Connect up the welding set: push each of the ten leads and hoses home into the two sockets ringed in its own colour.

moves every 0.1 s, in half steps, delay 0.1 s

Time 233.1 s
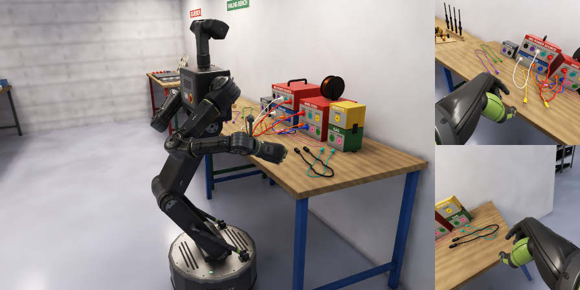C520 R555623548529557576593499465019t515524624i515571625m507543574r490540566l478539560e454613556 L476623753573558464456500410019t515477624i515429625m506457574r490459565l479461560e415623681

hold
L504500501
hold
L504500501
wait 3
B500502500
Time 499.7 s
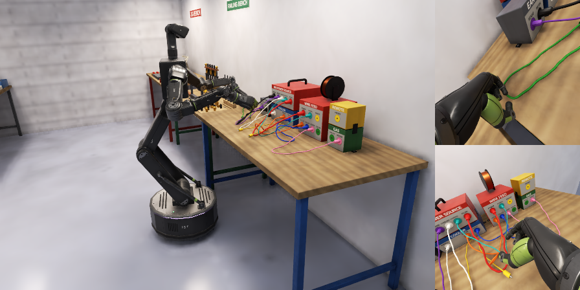C520 R548612714534562571590500457019t515523624i515571625m506543574r490540566l479539560e439603665 L551659921497599490403500525008t518469607i518437608m506457575r490460567l479461560e464606899

hold
L498498499
hold
L499500494
L499502492500498500500
L500504490500496500500
L500504490
L500502490500498500500
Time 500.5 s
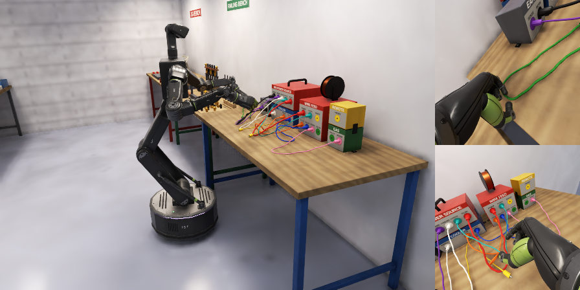C520 R548612714534562571590500457019t515523624i515571625m506543574r490540566l479539560e439603665 L551660920497599490403500524008t518470607i518436608m506457575r490460566l479461560e464608898

L500502490500496500500
L500504490
L500504490500498500500
L500504490500498500500
L499504492500496500500
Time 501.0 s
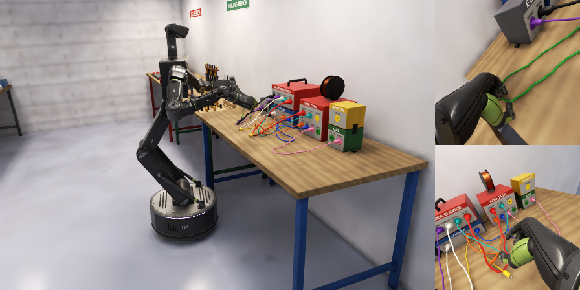C520 R548612714534562571590500457019t515523624i515571625m506543574r490540566l479539560e439603665 L552661917497599490402500522008t518470607i518436608m506457575r490460566l479461560e463610898

L499504492
L499506492
L500508493500498500500
L499508494
L499508494
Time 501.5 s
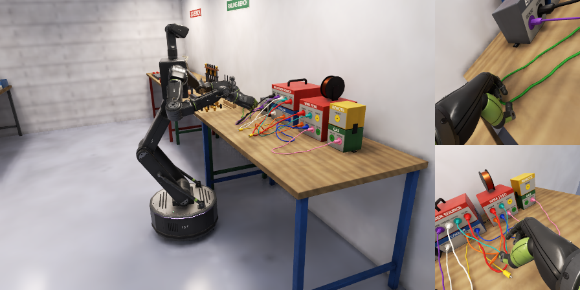C520 R548612714534562571590500457019t515523624i515571625m506543574r490540566l479539560e439603665 L552663915498599490402500519008t518470607i518436608m506457575r490460566l479461560e462611897

L498508496
L498508499
L498510499
L498510499501498498500
L498510499
